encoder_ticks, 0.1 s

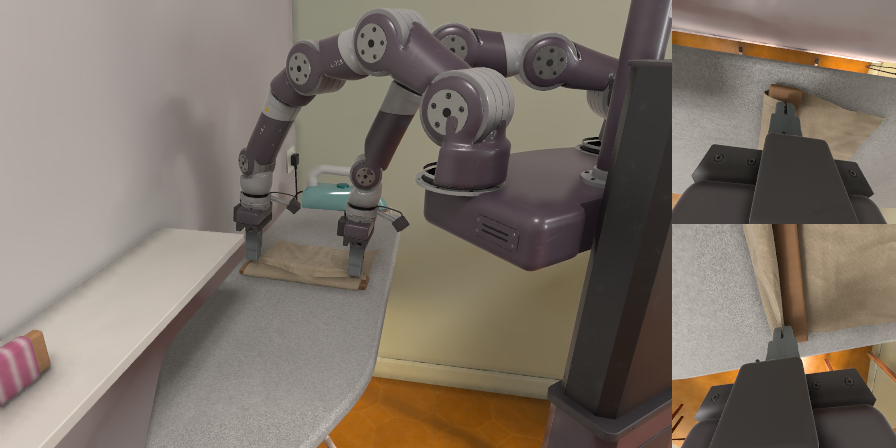R joints -53 71 1 84 -1 19 7, 352 190 924, 6 7 -100, 72 -69 -1, 2. L joints 19 58 35 52 -6 30 33, 528 360 926, 7 8 -99, 73 -69 0, 2. Torso joints 887. Base. Camera -446 689 1410, 81 -46 -37, -49 -87 0
1449,2856,2055,3002,2038,2269,2131,2,2261,2707,2445,2639,1981,2392,2422,2,887,0,0,2048

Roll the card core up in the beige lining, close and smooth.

1453,2870,2057,2990,2033,2263,2131,0,2255,2733,2441,2622,1983,2384,2426,0,887,0,0,2048
